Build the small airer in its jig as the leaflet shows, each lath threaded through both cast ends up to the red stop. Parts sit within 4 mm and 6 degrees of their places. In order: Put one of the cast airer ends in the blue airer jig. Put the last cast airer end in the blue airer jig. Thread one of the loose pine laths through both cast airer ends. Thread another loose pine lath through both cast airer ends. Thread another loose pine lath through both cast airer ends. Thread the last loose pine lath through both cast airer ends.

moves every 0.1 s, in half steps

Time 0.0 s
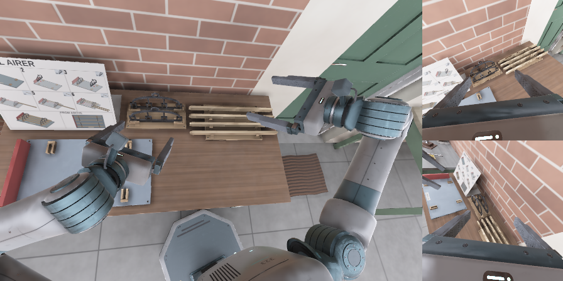C566 R552608328440562550553484583128e660609319 L476628302518566573597502474128e397628223

R501498497 L501498497
R501492497 L501494497
R501480497e498484501 L501480497e500484500
R501460497e496466502 L501460497e500466500
R500440496e495448503 L501440497e501448502
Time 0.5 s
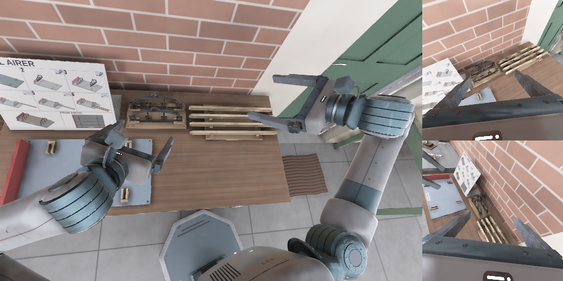C566 R552605329440562550553484583128e660607319 L476626302519566573597501474128e397625224

R500434496e495442503 L500434496e501442502
R500434496e495440503 L501434497e501442502
R499436498e496440502 L501436497e501442502
R499444498e500444500 L501444497e500446500
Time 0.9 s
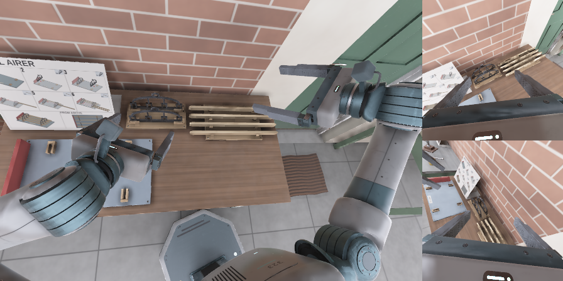C566 R552595328440562550553484583128e660598320 L476616302519566573597501474128e398616224

R501460497e504456498 L501460497e499460498
Re504478500
hold
hold
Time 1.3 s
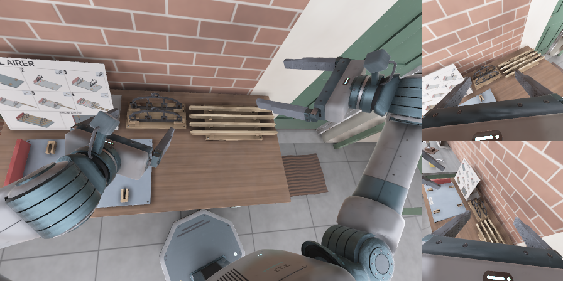C566 R552591328440562550553484583128e660593319 L476611302518566573597502474128e397611224

hold
hold
hold
hold
B500499494
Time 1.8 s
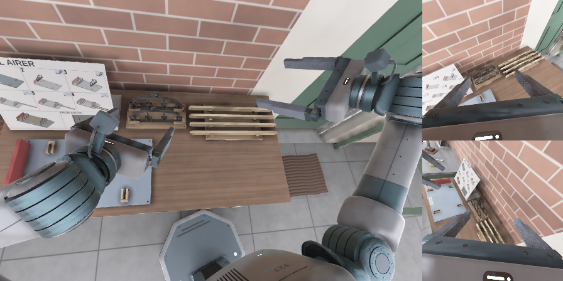C566 R552591328440562550553484583128e660593319 L476611302519566573597501474128e397611224

B499495480
B497491462
B496487448
B495485439
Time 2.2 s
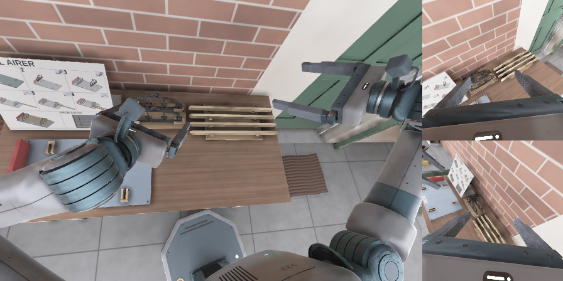C566 R568591329445563556560483578128e675593309 L489611309526566571594501465128e405611239

B495485438
R501498497 B496487445
B497490458
B498494476
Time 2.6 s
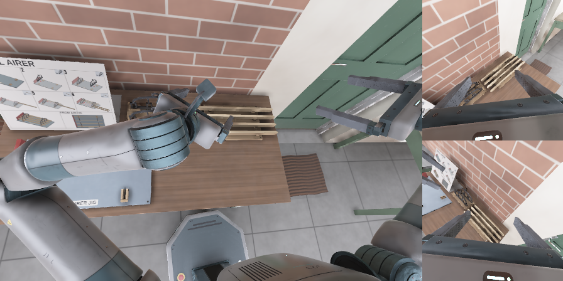C566 R596591326453562563571484568128e699593290 L515611318535566566588502452128e420611263

hold
hold
hold
hold
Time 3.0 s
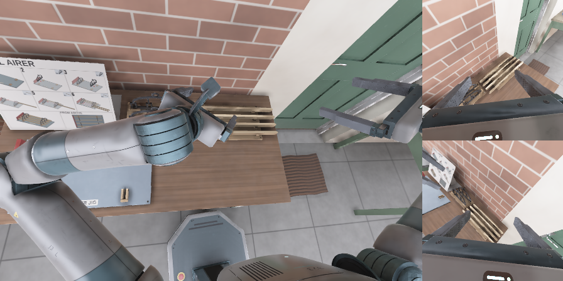C566 R598591325455562564573484567128e700593288 L517611320537566565586501450128e422611265

hold
hold
hold
hold
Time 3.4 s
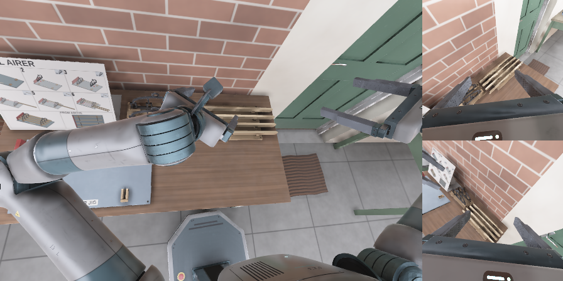C566 R599591325455562564573484567128e701593288 L518611320537566565586502449128e422611265

L496500497500498500496
L494504501497494499500
L489512508496486497493
L480522518492474498500
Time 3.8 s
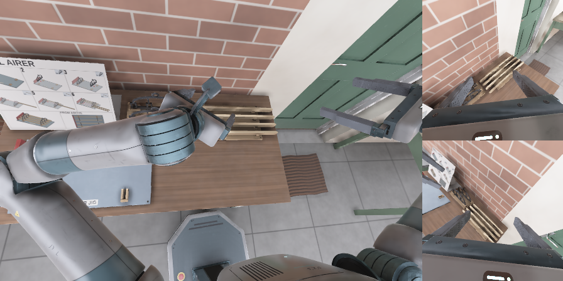C566 R599591325455562564573484567128e701593288 L517612320536567566588501452117e422611265

L470532525489464497492
L464542534486456496500
L462548539484452495492
L461552542484450495500
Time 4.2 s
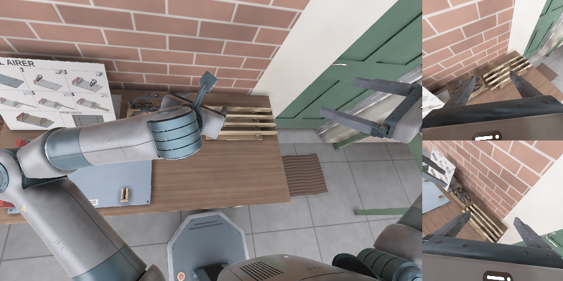C566 R599591325455562564573484567128e701593288 L513618325524570567595496471101e424612267

L459552543484450495492
L460552540485448494500e517494518
L459554538486448496492e512482514
L459554538486448496500e509468513
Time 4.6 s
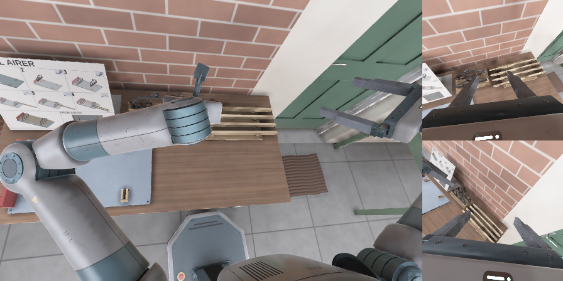C566 R599591325455562564573484567128e701593288 L507626332508576565600492498085e427612271

L459554538486448496492e518470515
L460554535486448496500e515466515
L460556535488448495492e521472518
L461556533489448497500e519470517
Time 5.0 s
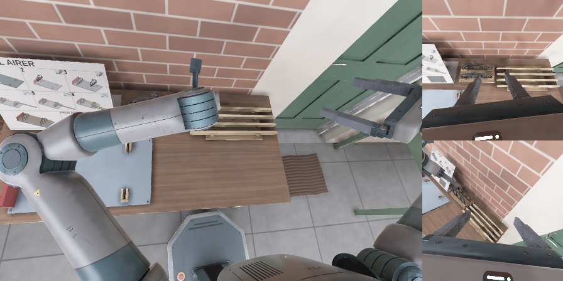C566 R599591325455562564573484567128e701593288 L501635338493580559596490525069e429607273

L461556533489448497492e522472520
L462556530489448497500e525468521
L462554530491448496492e529476523
L462556527492448498500e530486525
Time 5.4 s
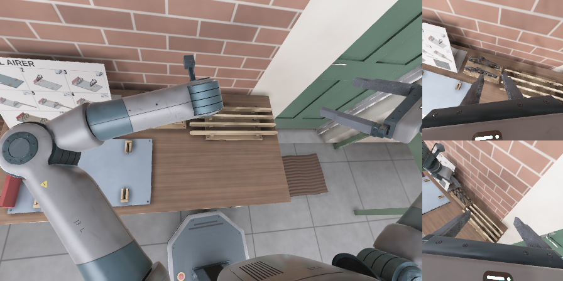C566 R599591325455562564573484566128e701593288 L495644343479584550585491551053e433602276

L462556527492448498495e536486528
L463558525492448498500e540494531
L465558524493446499500e536492528
L465556524495446498500e539492529
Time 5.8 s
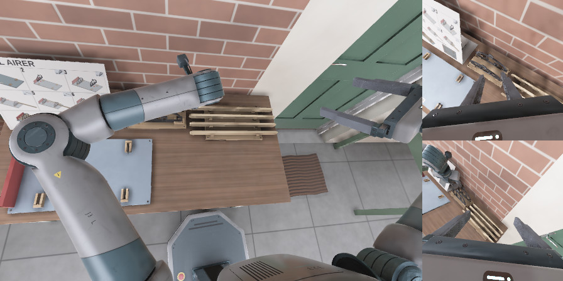C566 R599591325455562564573484567128e701593288 L490653348468587538568493573048e438601280

L467556523495446498500e542498532
L468556520495448498500e544490531
L467556518496448500500e544500531
L467556518496448500500e544512531
